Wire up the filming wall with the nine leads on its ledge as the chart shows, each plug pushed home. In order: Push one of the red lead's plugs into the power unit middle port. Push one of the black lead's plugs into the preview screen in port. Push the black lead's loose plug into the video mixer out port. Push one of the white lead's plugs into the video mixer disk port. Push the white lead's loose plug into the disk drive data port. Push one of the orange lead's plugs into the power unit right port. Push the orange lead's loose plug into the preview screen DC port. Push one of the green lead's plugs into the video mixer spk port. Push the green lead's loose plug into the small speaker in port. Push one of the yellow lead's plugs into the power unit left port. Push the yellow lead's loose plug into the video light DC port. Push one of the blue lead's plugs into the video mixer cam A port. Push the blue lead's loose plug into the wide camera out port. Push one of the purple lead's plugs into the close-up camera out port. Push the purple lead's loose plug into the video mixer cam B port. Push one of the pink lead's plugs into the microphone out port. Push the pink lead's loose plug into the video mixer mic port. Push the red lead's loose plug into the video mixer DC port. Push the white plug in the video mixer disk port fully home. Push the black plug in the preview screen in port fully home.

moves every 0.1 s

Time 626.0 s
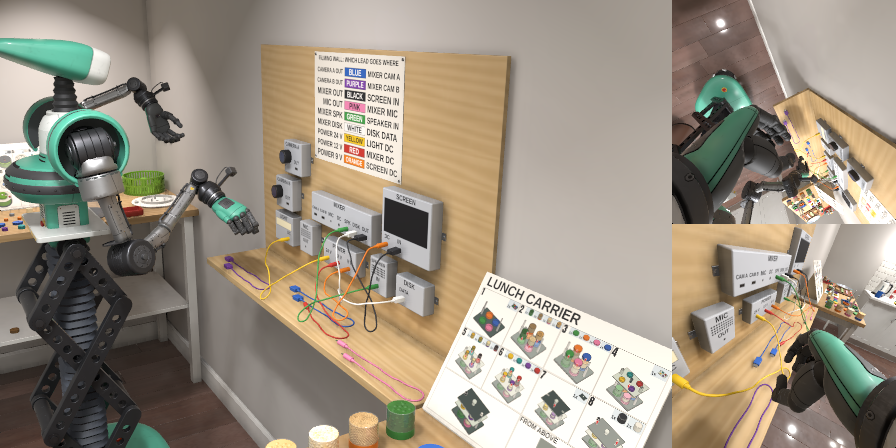C516 R436645720542590513564481425013t517527606i517567607m506543574r490540566l478539560e365643666 L366582820578520441505404473020t515471624i521436625m504435625r488435622l472433609e251578825

R513511478502482500500
R513512478503481501500
R514512478503481501500
R514512478503481501500e493486451
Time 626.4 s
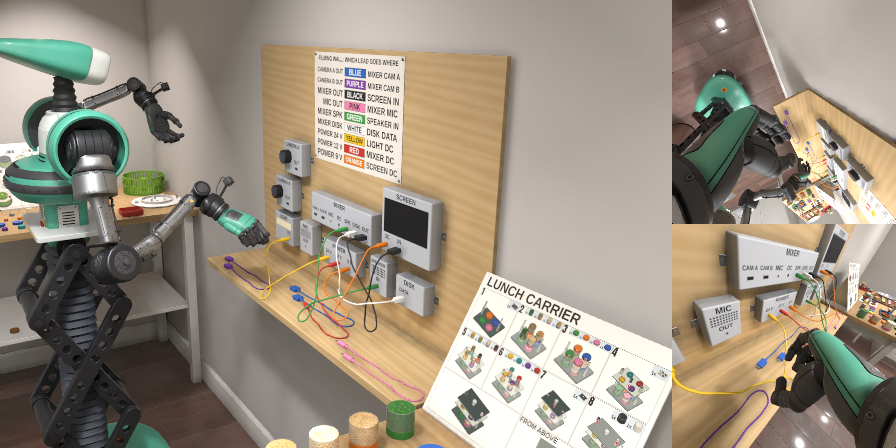C516 R442650711535590527582485445016t517525606i517569608m506544574r490540566l478539560e361641647 L365582820578520441505404473020t515471624i521436625m504435625r488435622l472433609e251578825

R514512477503481500500
R514511477502481501500
R514512477502481501500
R515512477502481501500
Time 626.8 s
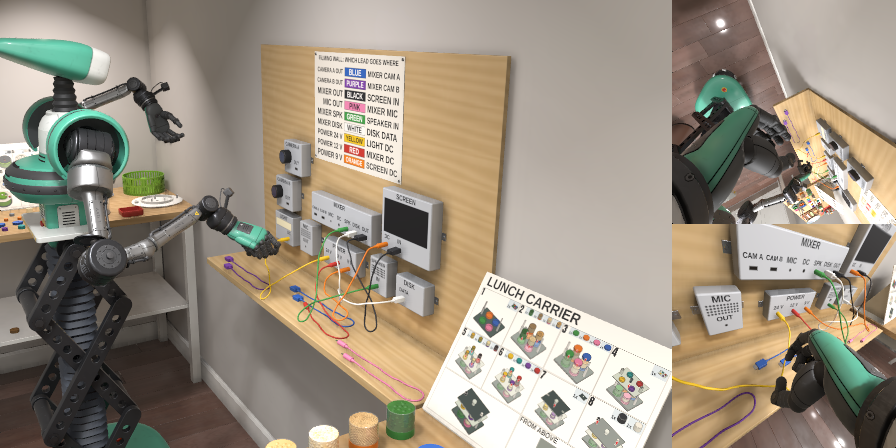C516 R447655704526589537593487466016t517525606i517569608m506544574r490540566l478539560e359633628 L366581820578520441505404473020t515471624i521436625m504435625r488435622l472433609e251578825

R515512477502481501500
R515512477503481502500
R515512477502481502500
R516512478502481502500
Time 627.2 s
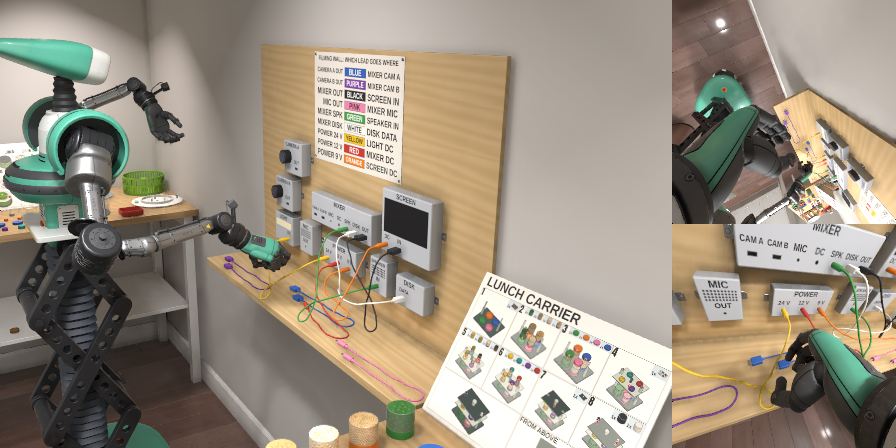C516 R453661694510588546600491497016t517525606i517569608m506544574r490540566l478539560e362620614 L365581820578520441505404473020t515471624i521436625m504435625r488435622l472433609e251578825

R516511480502481502500
R517510485502482503500
R519509491501482503500
R523507497500483502500e540468505
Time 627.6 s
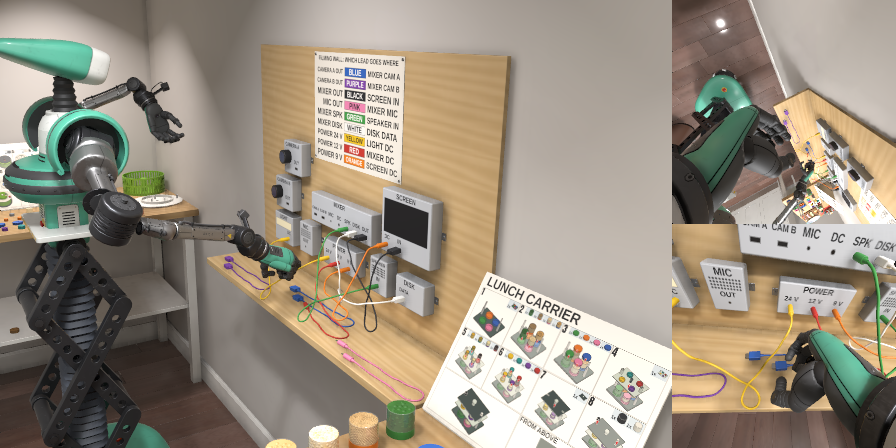C516 R460665689493587548597495524016t517525606i517569608m506544574r490540566l478539560e377600607 L365581820578520441505404473020t515471624i521436625m504435625r488435622l472433609e251578825

R525506500500484502500e526502516
R520508505501484502500
R514512507501484502500
R509515506500485502500
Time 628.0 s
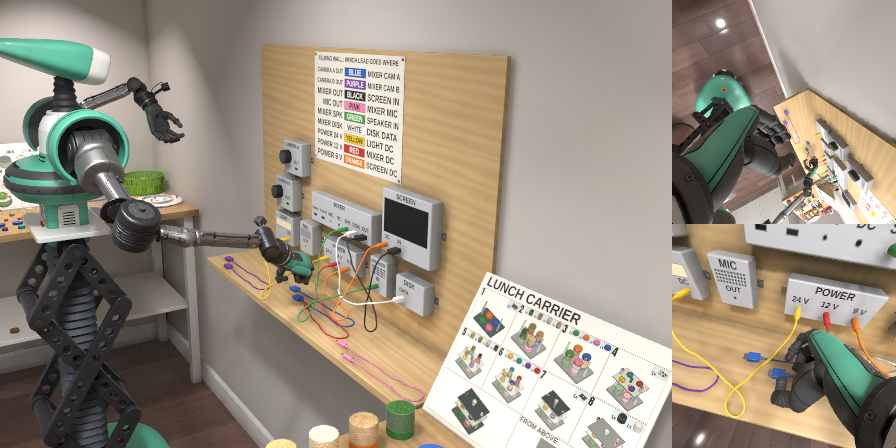C516 R467669691479586546589497546016t517525606i517569608m506544574r490540566l478539560e385607616 L366581820578520441505404473020t515471624i521436625m504435625r488435622l472433609e251578825

R506516504500486502500
R504518503500488501500
R503518502500489501500
R502517501499489501500
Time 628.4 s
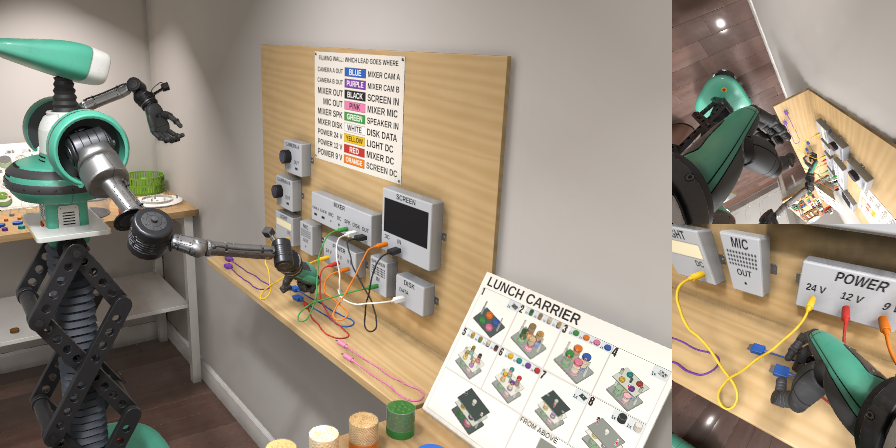C516 R468677693469585542579499561016t517525606i517569608m506544574r490540566l478539560e389615627 L366581820578520441505404473020t515471624i521436625m504435625r488435622l472433609e251578825

R502514501499490501500
R501509501500494501500
hold
hold
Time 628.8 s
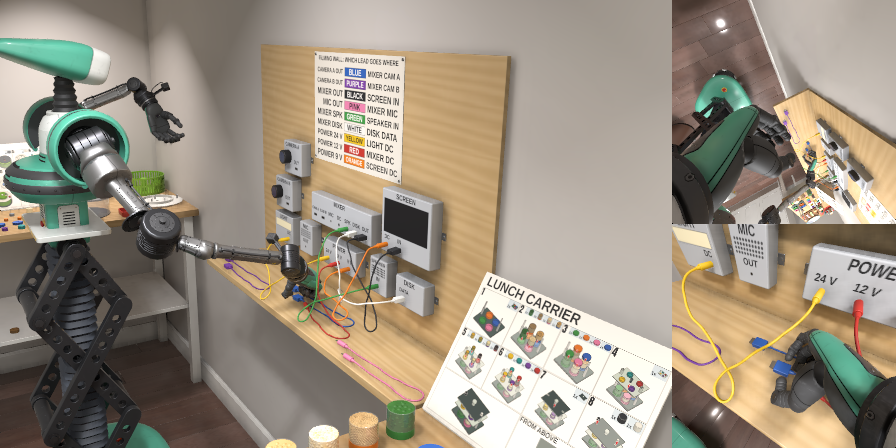C516 R469680693465585539574500567016t517525606i517569608m506544574r490540566l478539560e392617633 L366582820578520441505404473020t515471624i521436625m504435625r488435622l472433609e251578825

hold
hold
hold
R500500499
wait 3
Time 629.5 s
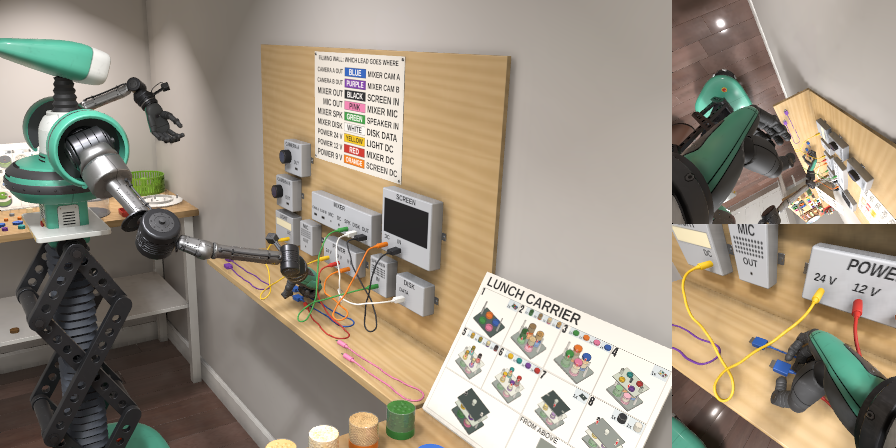C516 R469680693465585539575500567016t517525606i517569608m506544574r490540566l478539560e392617633 L366582820578520441505404473020t515471624i521436625m504435625r488435622l472433609e251578825

R503507503
R506514506500499500500
R505515506
R502512503
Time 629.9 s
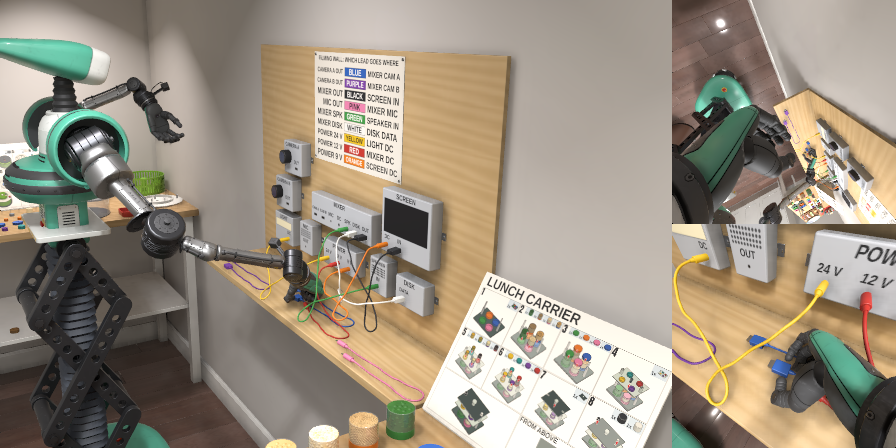C516 R470683694465585539574500567016t517525606i517569608m506544574r490540566l478539560e394618638 L365581820578520441505404473020t515471624i521436625m504435625r488435622l472433609e251578825

R500507500
hold
hold
hold
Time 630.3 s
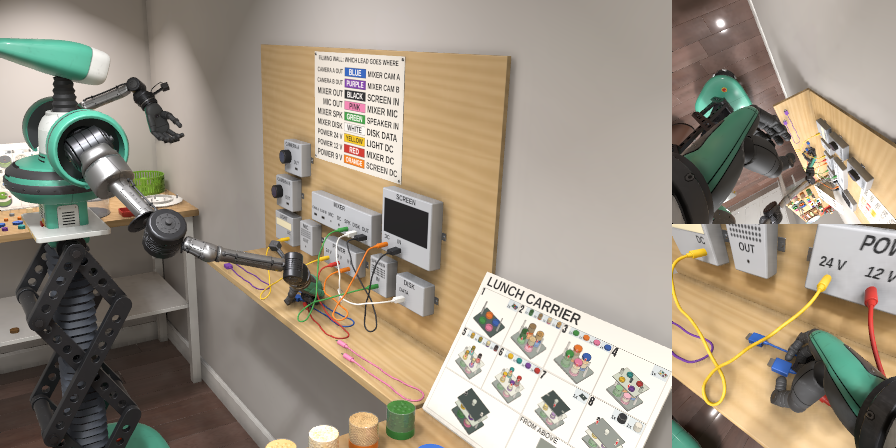C516 R470685695465585539574499567016t517526606i517569608m506544574r490540566l478539560e395619639 L365581820578520441505404473020t515471624i521436625m504435625r488435622l472433609e251578825

R500503500t500502501i500497500
Rt500504501i500495500
hold
Rt499504500i500495500
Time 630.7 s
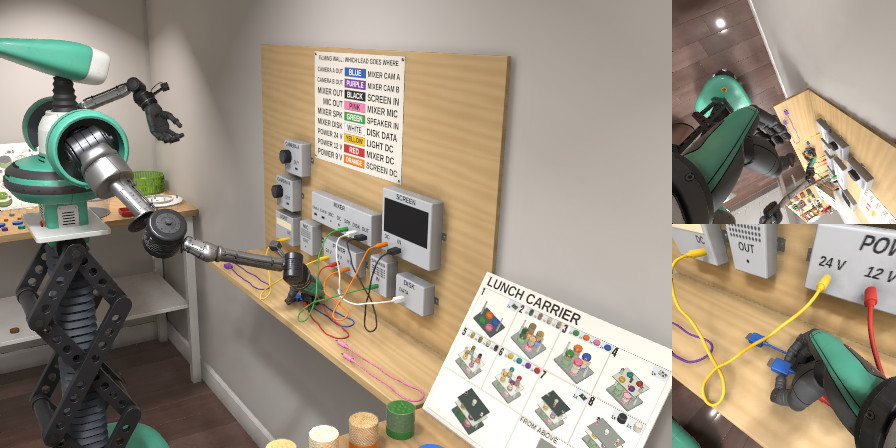C516 R470685694465585539574499567012t518528606i517565608m506543574r490540566l478539560e395619639 L365581820578520441505404473020t515471624i521436625m504435625r488435622l472433609e251578825

R500504500i501495500
Ri501495500
Rt499502499i501496498
R498502499t500512495i502487494m500500497r500501498l501501498
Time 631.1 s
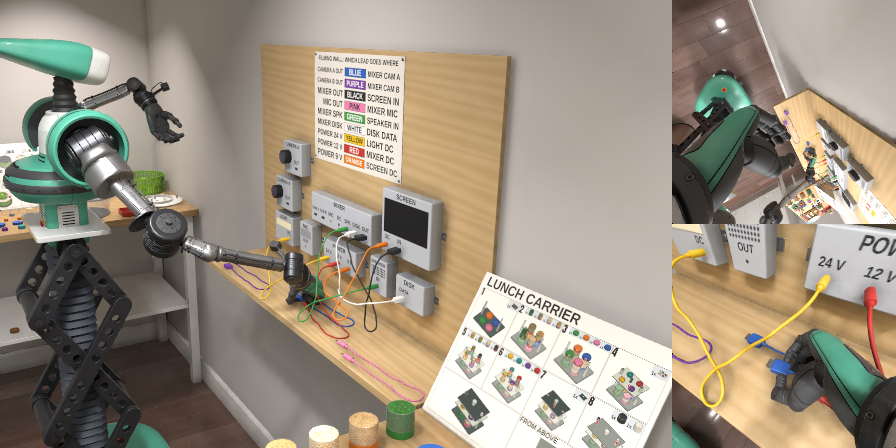C516 R471685695465585539574499567009t518529606i518562608m506543574r490540566l478539560e395619639 L365582820578520441505404473020t515471624i521436625m504435625r488435622l472433609e251578825

R497494498t501521490i504480488r500500497
R496483497t502524488i505478486m500500497r500500497l501501497
R495472498t502523488i505478486m500500497r500500497
R495469499t501519490i504482489m500500497r500500497l500500498
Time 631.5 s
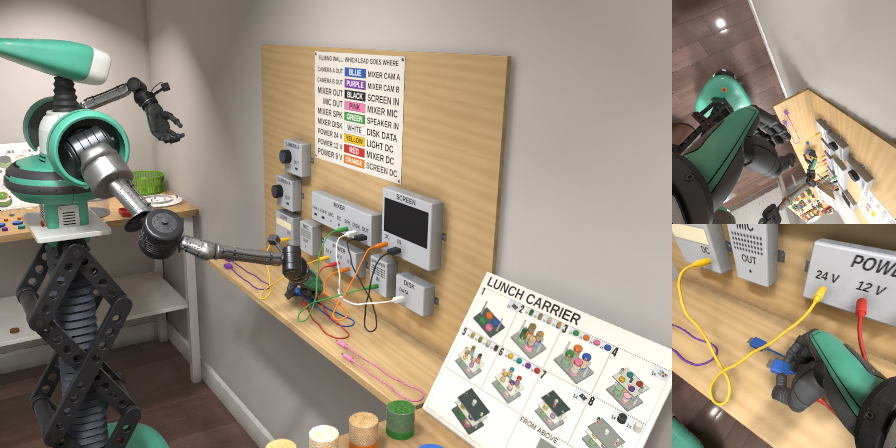C516 R469679694465585539574500567007t518531607i518562608m506544570r490540562l479540557e393617634 L366582820578520441505404473020t515471624i521436625m504435625r488435622l472433609e251578825

R497479499t502521488i505479487m500500497r500500497l500500498
R499492500500500501500t502523486i505478485m500500497r500500497l500500498
R501499500t502523487m500500497l500501498
R501500500t501518490i504481488m500500497r500501497l500501498
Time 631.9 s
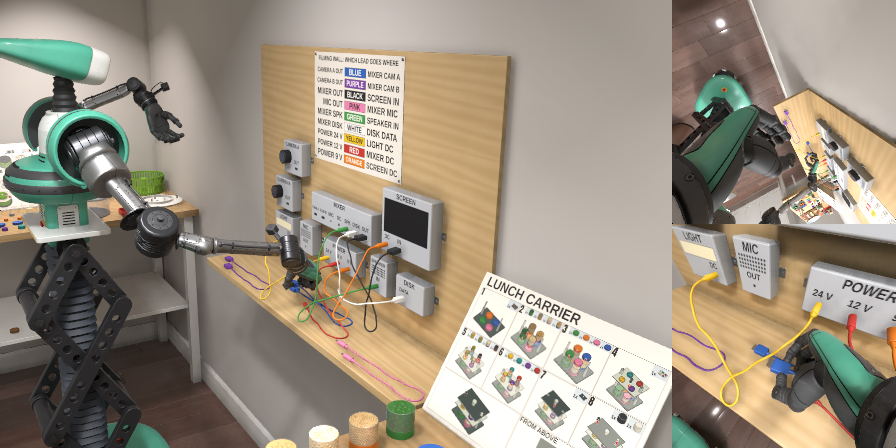C516 R468674694465585539574500567007t518531607i518562609m506544567r490540559l479540554e392615631 L365581820578520441505404473020t515471624i521436625m504435625r488435622l472433609e251578825

Rt500514493i503485492m500500497l500501498
Rt500511494i502488493m500500497r500501497l500501498
R500497499m500501498l500501498
R499485492500505500500r499501499e495489482
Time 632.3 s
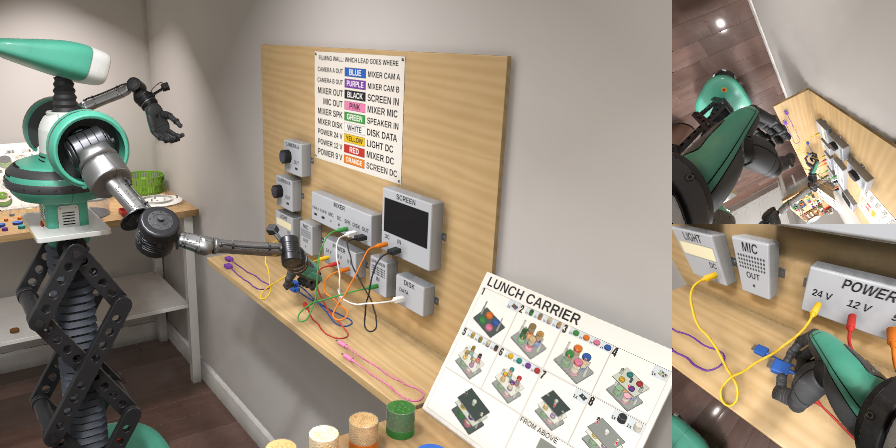C516 R469674693464585539574500567007t518531607i518562609m506544563r490541556l478542551e392615631 L366581820578520441505404473020t515471624i521436625m504435625r488435622l472433609e251578825

R497470486500510500500
R493460484500514500500t501513494i503486493m500501500r500502500
R492457488501517500500t501515493i503484491
R491461498501518500500t502518491i504482489r500501500
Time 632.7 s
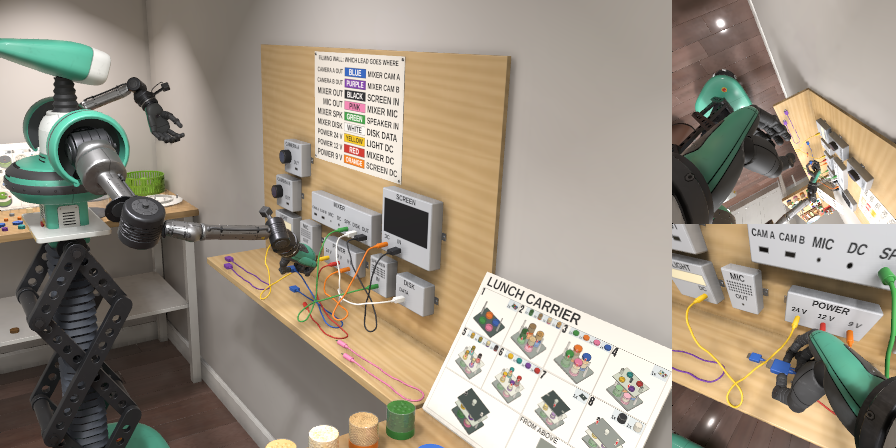C516 R468661688471585544584500554008t518531607i518562609m506545562r490543556l478542551e387603615 L366581820578520441505404473020t515471624i521436625m504435625r488435622l472433609e251578825

R490469508500518500500t502520489i504480487
R491477515500517500500t502523487i505478485
R492482518501516500500t502525485i505476483
R492484517502515500500e512448501
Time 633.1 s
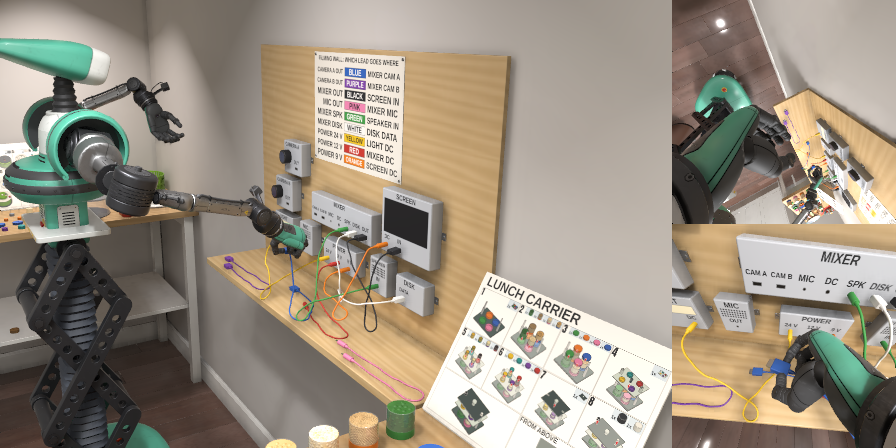C516 R464649692486586550596500528008t519531607i518562609m506545562r490543556l478542551e387582608 L366582820578520441505404473020t515471624i521436625m504435625r488435622l472433609e251578825

R491484516501514500500e509461503
R491484515501514501500t502524485
R492484515501516500500t502523486i504477484
R492482517501518500500t502525485i504476483
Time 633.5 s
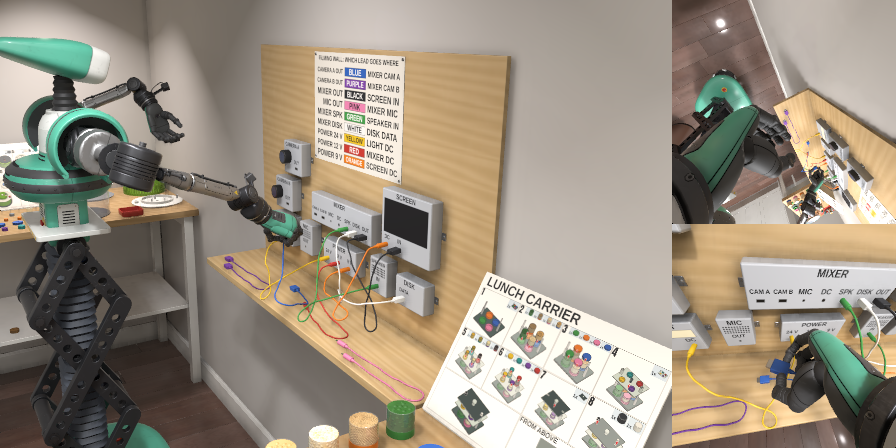C516 R460642699497585552600500507008t519531607i519562609m506545562r490543556l478542551e389572608 L366582820578520441505404473020t515471624i521436625m504435625r488435622l472433609e251577825

R492480519501519499500e497534500
R491480519500520499500e498550505
R491480520500520500500e502559515
R491479520500519500500e507556524
